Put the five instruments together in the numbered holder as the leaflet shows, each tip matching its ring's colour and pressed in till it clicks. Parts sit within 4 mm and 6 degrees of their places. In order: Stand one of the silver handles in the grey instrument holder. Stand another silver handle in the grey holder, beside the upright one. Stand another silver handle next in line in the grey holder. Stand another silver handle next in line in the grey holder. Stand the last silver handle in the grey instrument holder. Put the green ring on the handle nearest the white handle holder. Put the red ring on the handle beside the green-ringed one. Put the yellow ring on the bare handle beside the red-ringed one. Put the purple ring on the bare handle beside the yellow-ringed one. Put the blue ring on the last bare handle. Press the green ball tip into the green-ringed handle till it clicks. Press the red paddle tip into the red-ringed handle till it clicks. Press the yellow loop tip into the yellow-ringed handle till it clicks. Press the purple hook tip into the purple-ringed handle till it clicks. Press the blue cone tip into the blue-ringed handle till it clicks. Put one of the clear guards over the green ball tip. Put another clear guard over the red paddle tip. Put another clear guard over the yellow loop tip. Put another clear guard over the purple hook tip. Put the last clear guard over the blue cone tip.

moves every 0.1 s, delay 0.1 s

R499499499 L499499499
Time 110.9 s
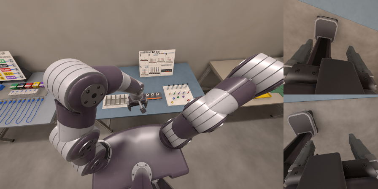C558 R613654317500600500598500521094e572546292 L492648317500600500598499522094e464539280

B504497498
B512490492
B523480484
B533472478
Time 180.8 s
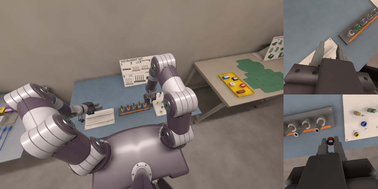C558 R512690348501600501598499522020e520567327 L411679337540574554580500440034e403571290

R448487496
R448487497
R447489497
R448490497
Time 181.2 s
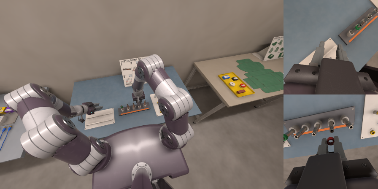C558 R489684347501600501598499522020e507565321 L411679337540574554580500440034e403571290

R450492497
R456496497
R469501498
R482504498
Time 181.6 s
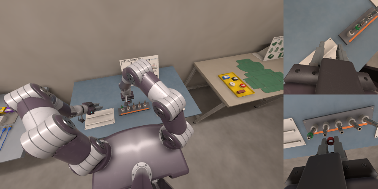C558 R468682346501600500598499522020e495568317 L411679337540574554580500440034e404571290

R493503499
hold
hold
hold
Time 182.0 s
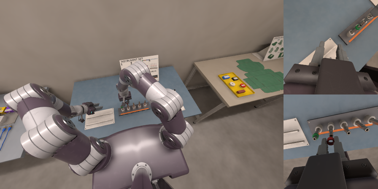C558 R465683346500600500598500522020e493569317 L411679337540574554580500440034e403571290

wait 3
R502500499
hold
R502499499
hold
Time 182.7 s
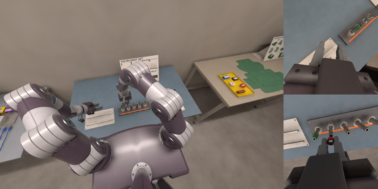C558 R466683346500600500598500522020e493570317 L411679337540574554580500440034e403571290

hold
R501506500
R502512499
R502514499
R501513499
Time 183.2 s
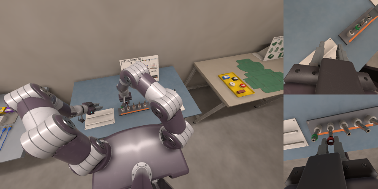C558 R466686346500600500598500522020e493572318 L411679337540574554580500440034e403571290

R501512499
R501513499
R501513500
R501512500
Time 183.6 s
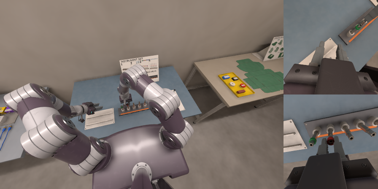C558 R466692346500600500598500522020e491576319 L411679337540574554580500440034e403571290

R501507500
hold
hold
R501499499500500500513
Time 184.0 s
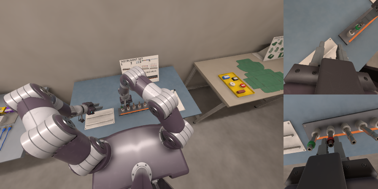C558 R466696346500600500598500522020e490579320 L411679337540574554580500440034e403571290

hold
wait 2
R502499499
hold
hold
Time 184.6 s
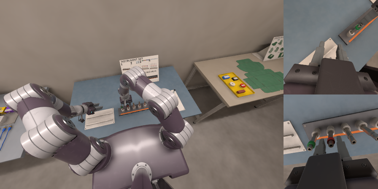C558 R466696346500600500598500522033e490579320 L411679337540574554580500440034e403571290

hold
R501492499
R501483499
R505470499
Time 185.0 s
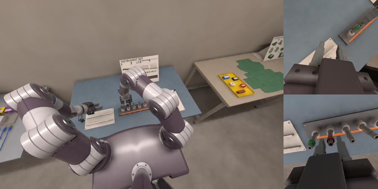C558 R466694346500600500598500522033e491578320 L411679337541574554580500440034e403571290

R512462499
R528472497
R544488497
R552505496
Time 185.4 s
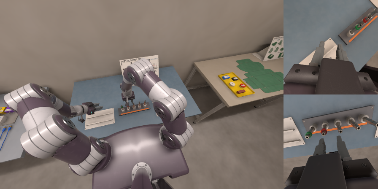C558 R474682346499600501598501522033e497567317 L411679337541574554580500440034e404571290

R553516496
R553521496
R552522495
R552521495
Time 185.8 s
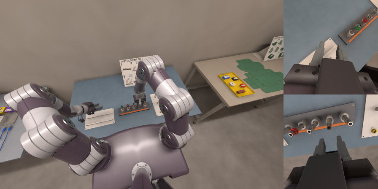C558 R497689344499600500598501522033e507566321 L411679337541574554580500440034e403571290

R553521495
R552521495
R552522495
R551522496
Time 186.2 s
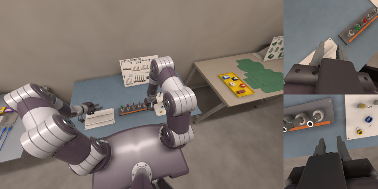C558 R519698342500600500598500522033e520572329 L411679337541574554580500440034e403571290

R551521495
R548520497
R542519498
R531515498
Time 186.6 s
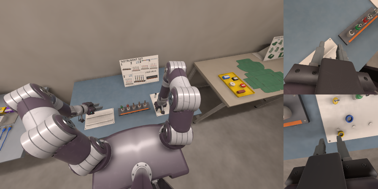C558 R540708340499600500598501522033e538581333 L411679337540574554580500440034e403571289

R518510500
R508505501
hold
hold
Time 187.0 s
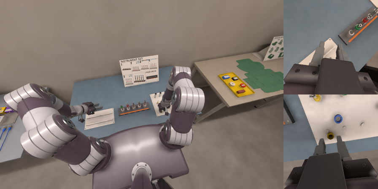C558 R546713339500600500598500522033e545586331 L411679337540574554580500440034e403571290

hold
R501507500
R500514500
R500516499
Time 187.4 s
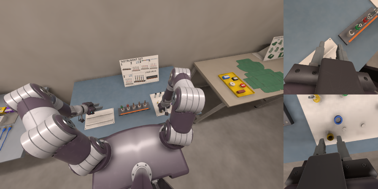C558 R547715340500600500598500522033e545588330 L411679337540574554580500440034e403571290

R500514499
R500508499
R500502499
hold
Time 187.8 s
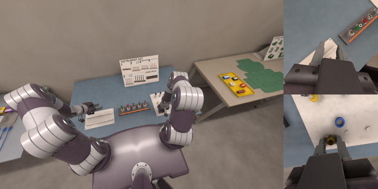C558 R546720340500600500598500522033e545594330 L411679337540574554580500440034e403571290

R500499499501500500467
hold
hold
hold
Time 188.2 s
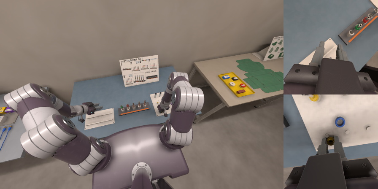C558 R546720340500600501598499522020e545594329 L411679337540574554580500440034e403571290

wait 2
R500493499
R499485500
R492475500
R483467501
